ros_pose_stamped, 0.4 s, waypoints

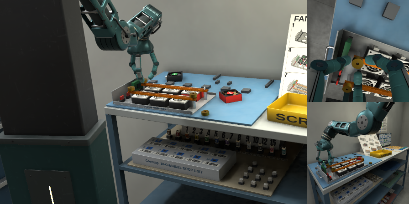R 560 -23 959, -1 0 -100, -48 -88 1, 33, tips 0 -25 152, 22 13 153, -22 13 152. Base. Camera -959 -509 1444, 90 27 -35, 25 -96 -11
pose: {position: {x: 0.5598, y: -0.0232, z: 0.9585}, orientation: {x: 0.968, y: -0.249, z: -0.005, w: 0.002}}
gripper: {position: 0.0333}
thumb: {thumb_x: 0.0000, thumb_y: -0.0246, thumb_z: 0.1525}
index: {index_x: 0.0217, index_y: 0.0125, index_z: 0.1528}
middle: {middle_x: -0.0218, middle_y: 0.0126, middle_z: 0.1521}
base: {forward: 0.0000, left: 0.0000, turn_left: 0.000}

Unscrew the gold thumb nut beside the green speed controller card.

pose: {position: {x: 0.5598, y: -0.0220, z: 0.9518}, orientation: {x: 0.779, y: -0.627, z: -0.002, w: 0.003}}
gripper: {position: 0.0335}
thumb: {thumb_x: 0.0000, thumb_y: -0.0246, thumb_z: 0.1527}
index: {index_x: 0.0214, index_y: 0.0122, index_z: 0.1520}
middle: {middle_x: -0.0214, middle_y: 0.0126, middle_z: 0.1523}
base: {forward: -0.0001, left: 0.0000, turn_left: 0.000}
